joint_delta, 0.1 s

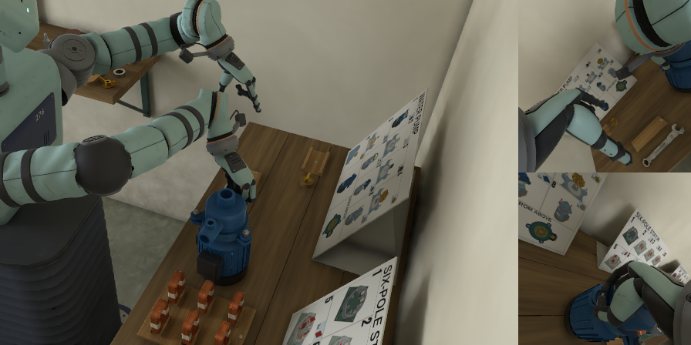R joints 116 19 -91 74 118 -117 156, 544 45 160, 0 -1 -100, 77 -64 0, 4, tips 13 27 91, 16 48 92, 5 38 53. L joints 70 70 -23 119 116 -121 90, 483 237 267, 0 0 -100, -99 14 0, 60, tips 13 11 103, 12 -89 104, 5 -36 62. Torso joints 228. Base. Camera 702 -716 938, -12 74 -67, 97 23 8

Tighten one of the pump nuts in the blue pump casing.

R501504498511499502509496t505517490i503485490m501499500 L501501499502501500502499t499500500i500500500m500499500 B500500500
